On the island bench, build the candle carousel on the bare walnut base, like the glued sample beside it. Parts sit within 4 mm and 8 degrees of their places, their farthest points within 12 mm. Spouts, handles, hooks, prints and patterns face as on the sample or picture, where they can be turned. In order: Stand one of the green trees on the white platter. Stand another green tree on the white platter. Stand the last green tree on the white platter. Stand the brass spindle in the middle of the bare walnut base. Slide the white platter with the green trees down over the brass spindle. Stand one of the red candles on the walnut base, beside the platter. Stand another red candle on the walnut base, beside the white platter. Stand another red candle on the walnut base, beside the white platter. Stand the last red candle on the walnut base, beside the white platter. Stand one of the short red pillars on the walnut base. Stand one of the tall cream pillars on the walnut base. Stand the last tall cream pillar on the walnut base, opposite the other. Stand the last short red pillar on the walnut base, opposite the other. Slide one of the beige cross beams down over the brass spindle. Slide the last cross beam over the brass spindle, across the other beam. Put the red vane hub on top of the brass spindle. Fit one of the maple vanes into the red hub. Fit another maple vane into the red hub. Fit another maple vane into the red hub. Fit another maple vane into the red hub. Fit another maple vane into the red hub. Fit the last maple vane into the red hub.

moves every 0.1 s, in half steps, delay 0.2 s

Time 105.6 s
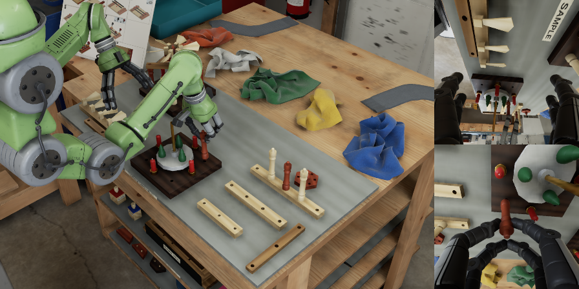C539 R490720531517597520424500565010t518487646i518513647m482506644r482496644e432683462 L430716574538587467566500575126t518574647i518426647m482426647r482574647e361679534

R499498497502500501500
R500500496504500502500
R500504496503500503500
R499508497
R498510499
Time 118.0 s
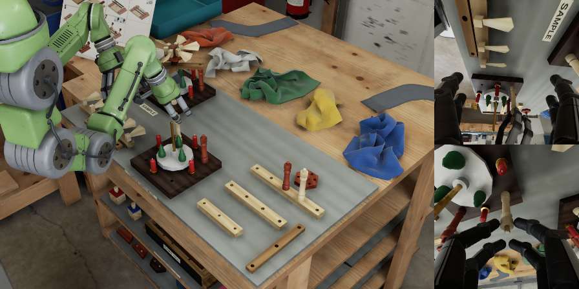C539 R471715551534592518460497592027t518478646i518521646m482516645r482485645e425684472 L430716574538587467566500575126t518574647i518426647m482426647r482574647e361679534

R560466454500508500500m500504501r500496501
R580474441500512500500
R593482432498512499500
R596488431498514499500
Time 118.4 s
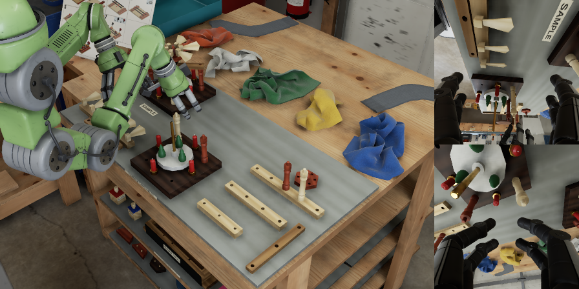C539 R482708543534592516464497593031t519477647i518524647m482522646r482478646e429682470 L430716574538587467566500575126t518574647i518426647m482426647r482574647e361679534

R595492428498514499500
R595494428498514499500
R594496430498514499500
R596498431498514499500
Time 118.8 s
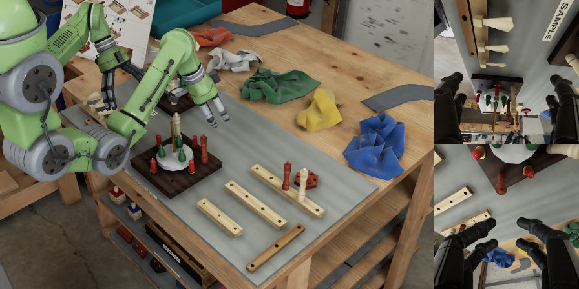C539 R500706531535593513472497596030t519477647i518523647m482523646r482478646e434681468 L430716574538587467566500575126t518574647i518426647m482426647r482574647e361679534

R596500431499514497500
R596500431499514497500
R594502430498516499500
R594504430498516499500
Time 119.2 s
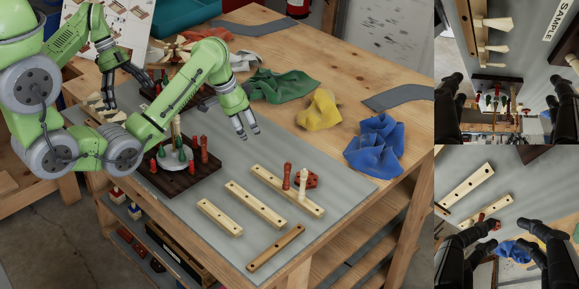C539 R523706515537593508483498599030t519477647i518523647m482523646r482478646e445679466 L430716574538587467566500575126t518574647i518426647m482426647r482574647e361679534

R594508430498514499500
R593512432499514497500
R586516438499514497500
R574522447501512498500
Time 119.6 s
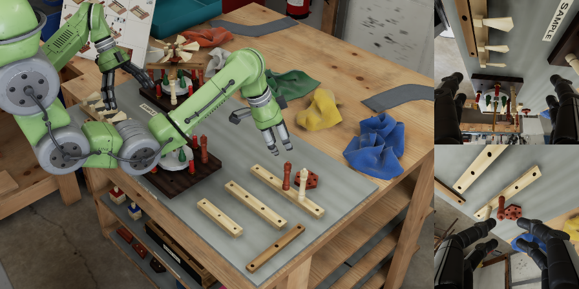C539 R541708502537593503492499600030t519477647i518523647m482523646r482478646e453677465 L430716574538587467566500575126t518574647i518426647m482426647r482574647e361679534

R555528459500508500500
R536536472
R517538486499502497500
R502536495
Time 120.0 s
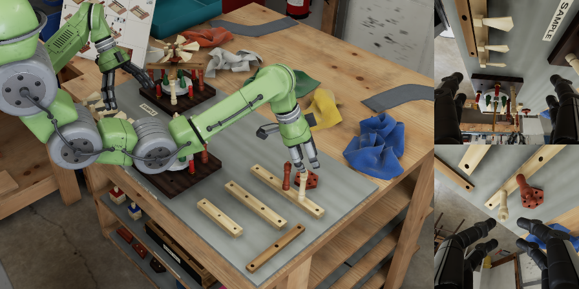C539 R556713492537593501500500600030t519477647i518523647m482523646r482478646e463674462 L430716574538587467566500575126t518574647i518426647m482426647r482574647e361679534

R496530500
R495524502
R497516501
R498510499
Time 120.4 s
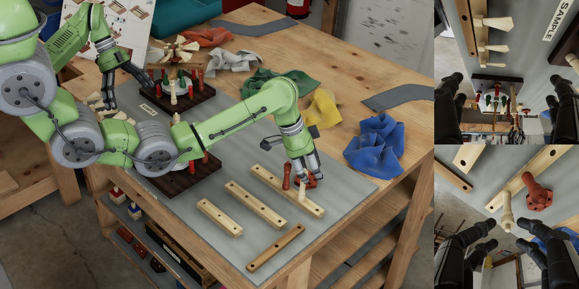C539 R557721491538593500500500600030t519477647i518523647m482523646r482478646e463675462 L430716574538587467566500575126t518574647i518426647m482426647r482574647e361679534

hold
hold
hold
hold
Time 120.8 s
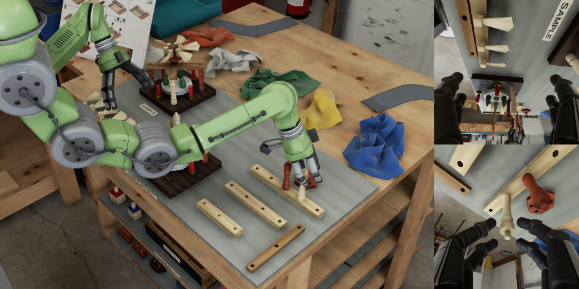C539 R557723491538593500500500600030t519477647i518523647m482523646r482478646e463676461 L430716574538587467566500575126t518574647i518426647m482426647r482574647e361679534

hold
R496498500
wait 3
Rt500505500i500494500m500495500r500504500
hold
Rt500505500i500494500r500505500
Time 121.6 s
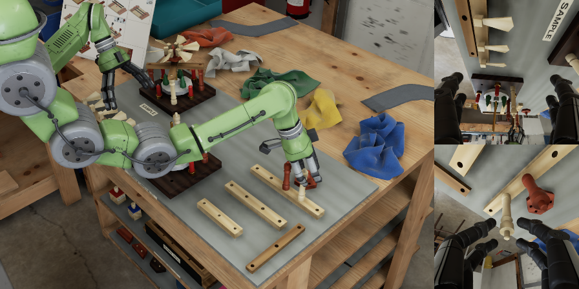C539 R557723491538593500500500600030t519477647i518523647m482523646r482478646e462676461 L430716574538587467566500575126t518574647i518426647m482426647r482574647e361679534

Rt500505500i500494500m500495500r500505500
Rt500505500i500494500m500495500r500504500
Rt500505500i500494500m500495500r500505500
Rt499500500i500499499m500495500r500505500
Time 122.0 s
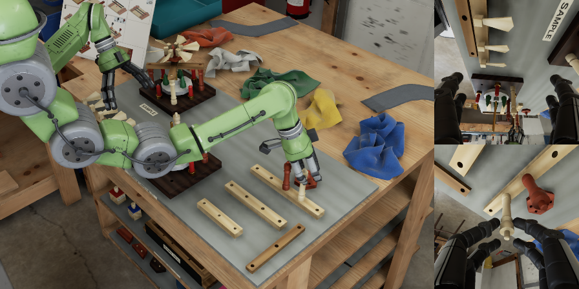C539 R557723491538593500500500600016t519484647i518516647m482517647r482483646e462676461 L430716574538587467566500575126t518574647i518426647m482426647r482574647e361679534

R497498501i500499499m500495500
Rt500502499i500496498m500499499r500501499
Rt500513495i500482493m500487494r500513494
Rt501522490i500470485m500476486r500525486
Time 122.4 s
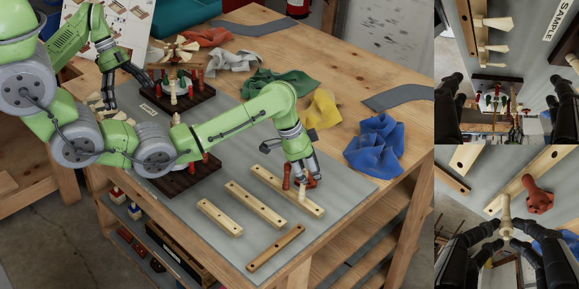C539 R557723491538593500500500600015t518484647i518515647m482511647r482488646e462676462 L430716574538587467566500575126t518574647i518426647m482426647r482574647e361679534

Rt500526486i500464479m500470481r500530481
R496494498t500524487i500466480m500476485r500524485
R496490498t500523488i500467481m500477486r500522487
R498482499t500522489i500467482m500478487
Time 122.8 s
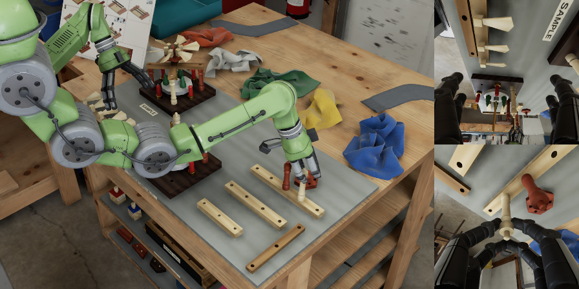C539 R557723491538593500500500600010t519487646i518513646m482505643r482495643e462676462 L430716574538587467566500575126t518574647i518426647m482426647r482574647e361679534

R498476499i500468482r500521488
R488470501i500468483m500479488
R468464503t500521489
R441462509500498500500
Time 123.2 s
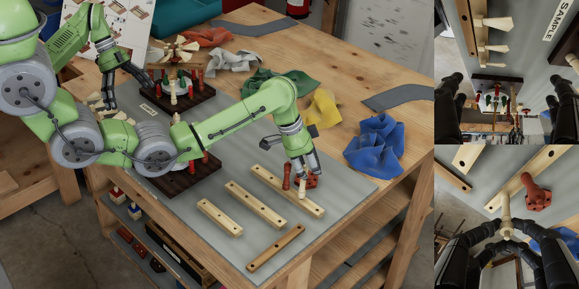C539 R556718491538593500500500600010t518487646i518513646m482505643r482495643e462675462 L430716574538587467566500575126t518574647i518426647m482426647r482574647e361679534

R414466517500494500500
R394476521499492502500
R387484524499492502500
R385490524499492502500
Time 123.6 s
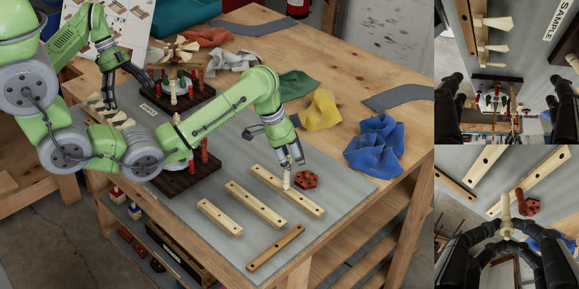C539 R543712494538592501498500600010t518487646i518513646m482505643r482495643e455678461 L430716574538587467566500575126t518574647i518426647m482426647r482574647e361679534

R383492523500492500500
R383494523500492500500
R383498523499492502500t500521490i499469484r500520489
R383500523499492502500
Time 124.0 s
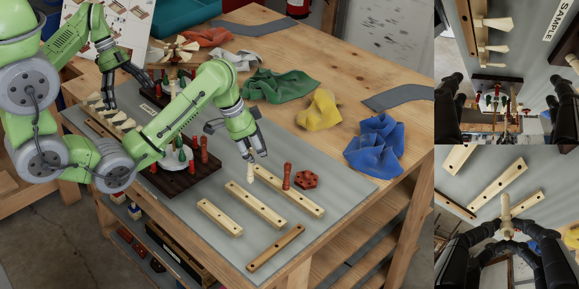C539 R520710498539592503492500600010t518487646i518513646m482505643r482495643e439684458 L430716574538587467566500575126t518574647i518426647m482426647r482574647e361679534

R382500525501492503500
R383502523501492503500
R386504522499492502500m500480489
R395508519499492502500
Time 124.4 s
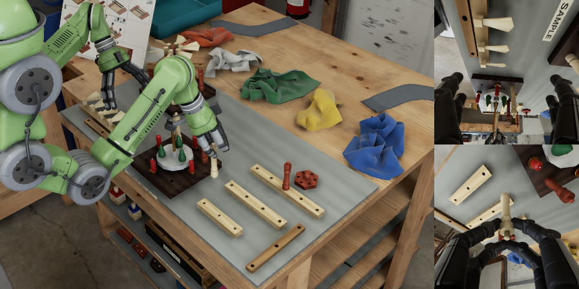C539 R496710503538592506486499599010t518487646i518513647m482505643r482495643e425687452 L430716574538587467566500575126t518574647i518426647m482426647r482574647e362679534

R407510518499492502500t500520490i499470484m500481489r500519489
R425514513499494502500i499470484
R443520510501496503500r500519490
R463522505i499471485
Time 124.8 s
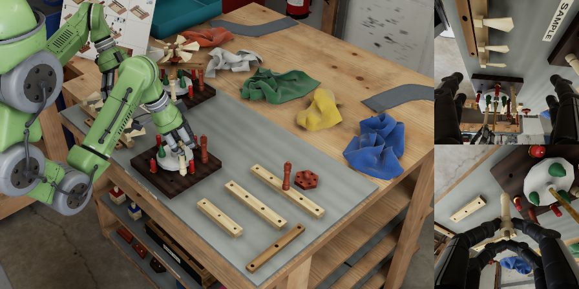C539 R476712507538592507481500598010t518487646i518513647m482505643r482495643e416688445 L430716574538587467566500575126t518574647i518426647m482426647r482574647e362679534

R481522503i499471485
R494516499
hold
hold
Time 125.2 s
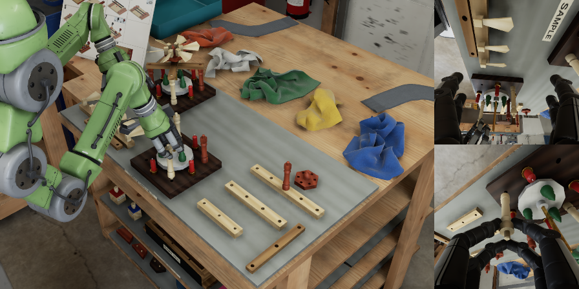C539 R469716509537593508480500598010t518487646i518513647m482505643r482495643e414690441 L430716574538587467566500575126t518574647i518426647m482426647r482574647e362679534

hold
hold
hold
R501500498
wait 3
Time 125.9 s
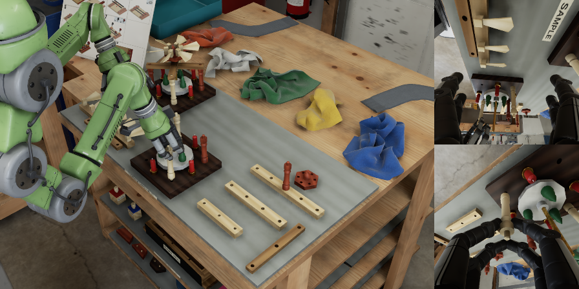C539 R469717508536593508480500598010t518487646i518513647m482505643r482495643e414690441 L430716574538587467566500575126t518574647i518426647m482426647r482574647e362679534

R499500497501500498500
R498502495505500498500
R496504494
R497506497
R498508499
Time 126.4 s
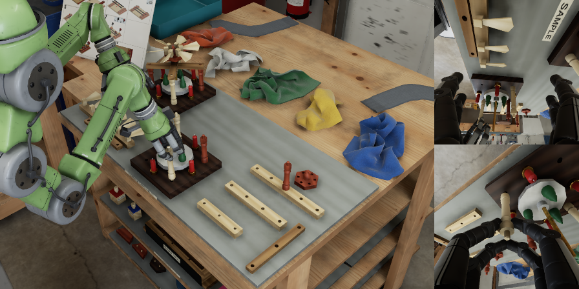C539 R469717508537592510480498598010t518487646i518513647m482505643r482495643e413690439 L430716574538587467566500575126t518574647i518426647m482426647r482574647e362679534

R498510499
R498510499
R499512497
R499514497i499471485m500481490r500518490
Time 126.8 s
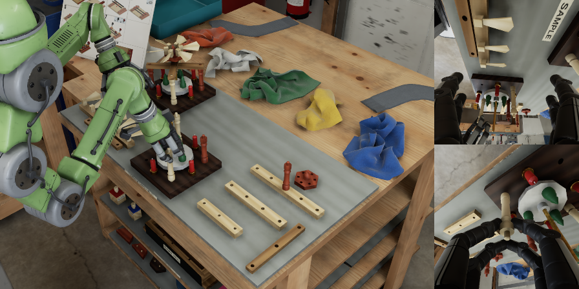C539 R469719508537592510480497598010t518487646i518513647m482505643r482495643e413691439 L430716574538587467566500575126t518574647i518426647m482426647r482574647e362679534

R499516497i499471485
R499518497i499471485r500519490
R500520496i499471484m500481489
R500522496i499471485
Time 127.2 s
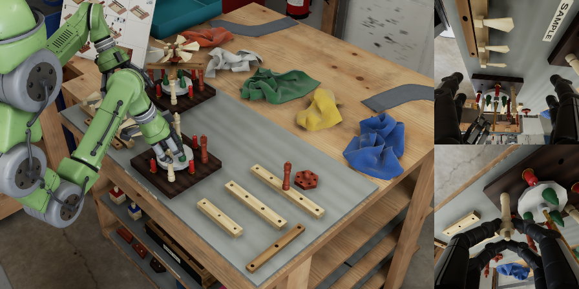C539 R469720508537592510480497598010t518488646i518513647m482505643r482495643e413691439 L430716574538587467566500575126t518574647i518426647m482426647r482574647e362679534

R500522496500500500500i498471485
R500520496i498471485r500519489
Ri500470484m500480489
hold
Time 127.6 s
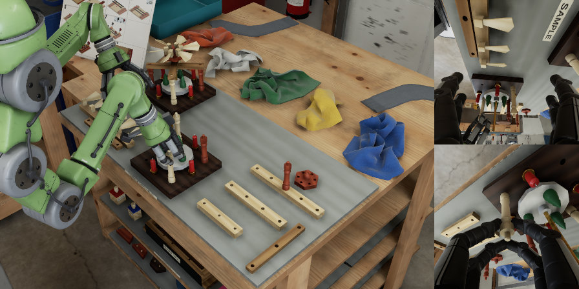C539 R469721508537592511480496598010t518488646i518513646m482505643r482495643e412691438 L430716574538587467566500575126t518574647i518426647m482426647r482574647e362679534

Rt500520490i500469483m500479488r500520488
R499518497
R499514497t500511496i500483494m500489495r500511495
R499504497t501500500i500500501m500499500r500500501
R499498497501500498500t500499500i500501500m500501500r500499500
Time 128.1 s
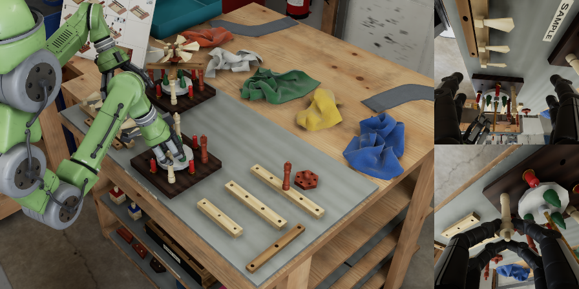C539 R469721508537592511480496598010t518487646i518513646m482505643r482495643e412692438 L430716574538587467566500575126t518574647i518426647m482426647r482574647e362679534

Rt500499500i500501500m500501500r500499500
R499498497t500499499i500502499m500502499r500498499
R499492497t500498500i500502500m500502500
R499478497t500491500i500508500m500512501r500489501
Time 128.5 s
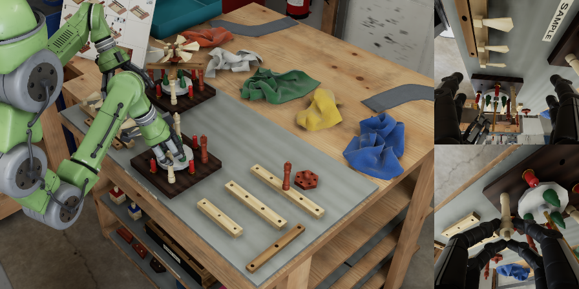C539 R469721508537592511480496598014t518485646i518515647m482507644r482493644e412692438 L430717574538587467566500575126t518574647i518426647m482426647r482574647e362679534

R499458497t500491500i500509499m500513502r500488502
R512450497i500507499m500512502r500488502
R535458496t501499501i500502500r500493502
R562472494497502501500m500504501r500496501
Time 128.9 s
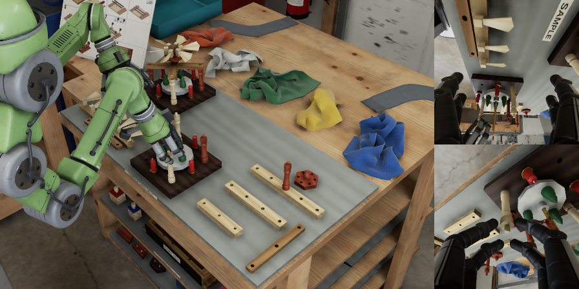C539 R469715508538592511480496598030t518477646i518523646m482517645r482483645e413690440 L430716574538587467566500575126t518574647i518426647m482426647r482574647e362679534

R586482492497504501500
R605488489498506499500r500498500
R612492488
R614496489498504499500
